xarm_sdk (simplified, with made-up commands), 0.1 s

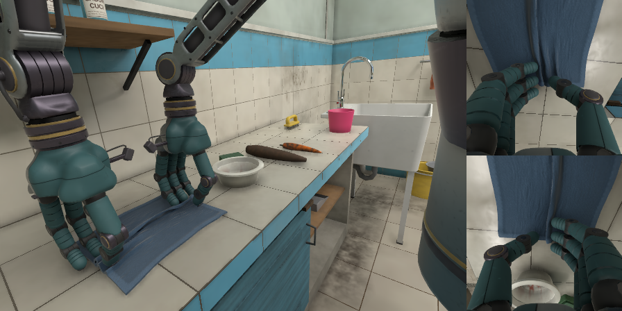R 411 589 29, -3 3 -100, 64 77 0, 29, tips 0 -28 229, 37 29 234, 0 30 233, -37 29 233. L 210 756 29, 2 -4 -100, -64 -77 1, 24, tips 0 25 229, 37 -27 233, 0 -27 233, -37 -27 233. Camera -220 506 343, 95 -8 -31, -11 -99 -8
right.set_servo_cartesian([410.9, 588.7, 29.0, 179.8, -2.6, 140.5])
right.set_gripper_position(122)
right.move_thumb(0.0, -27.6, 229.0)
right.move_index(36.8, 29.1, 233.5)
right.move_middle(0.0, 29.7, 233.2)
right.move_ring(-36.8, 29.2, 233.2)
left.set_servo_cartesian([210.3, 756.0, 29.3, 179.2, -2.3, -39.4])
left.set_gripper_position(99)
left.move_thumb(0.0, 25.1, 229.1)
left.move_index(36.8, -27.5, 233.4)
left.move_middle(0.0, -26.7, 232.9)
left.move_ring(-36.8, -27.4, 233.3)

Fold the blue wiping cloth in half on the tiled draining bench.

right.set_servo_cartesian([408.8, 585.9, 27.0, 180.1, -2.5, 140.5])
right.set_gripper_position(111)
right.move_thumb(0.0, -27.3, 229.1)
right.move_index(36.9, 27.3, 233.5)
right.move_middle(0.0, 28.4, 233.2)
right.move_ring(-36.9, 28.1, 233.3)
left.set_servo_cartesian([207.6, 752.4, 27.4, 178.9, -2.4, -39.4])
left.set_gripper_position(89)
left.move_thumb(0.0, 25.1, 229.2)
left.move_index(36.9, -26.6, 233.6)
left.move_middle(0.0, -24.8, 232.9)
left.move_ring(-36.9, -25.8, 233.4)
